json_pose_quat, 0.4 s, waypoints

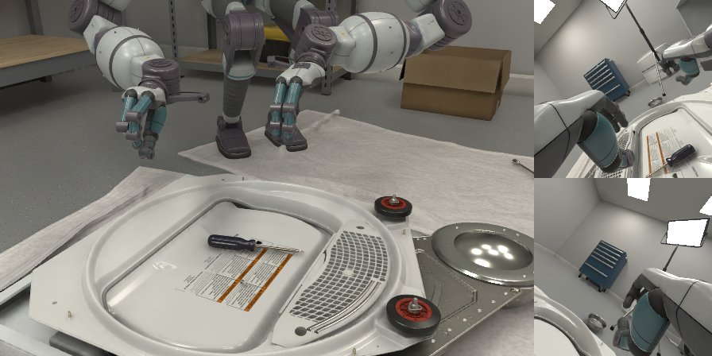R 697 -456 283, 64 -30 -70, 64 -30 71, 10, tips 24 36 133, 26 80 135, 9 54 92. L 677 -163 280, 41 -28 -87, -74 46 -50, 46, tips 22 -25 153, 34 -91 155, 9 -91 155. Camera 1542 -503 600, -86 30 -41, 33 94 0
{"right": {"position": [0.697, -0.456, 0.283], "rotation": [0.324, 0.778, 0.497, 0.208], "gripper": 0.010, "thumb": [0.024, 0.036, 0.133], "index": [0.026, 0.080, 0.135], "middle": [0.009, 0.054, 0.092]}, "left": {"position": [0.677, -0.163, 0.280], "rotation": [0.116, -0.468, 0.846, -0.229], "gripper": 0.046, "thumb": [0.022, -0.025, 0.153], "index": [0.034, -0.091, 0.155], "middle": [0.009, -0.091, 0.155]}}

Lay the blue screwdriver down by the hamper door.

{"right": {"position": [0.697, -0.455, 0.283], "rotation": [0.324, 0.778, 0.497, 0.207], "index": [0.026, 0.079, 0.136]}, "left": {"position": [0.671, -0.151, 0.286], "rotation": [0.132, -0.458, 0.841, -0.257], "gripper": 0.047, "middle": [0.009, -0.092, 0.155]}}
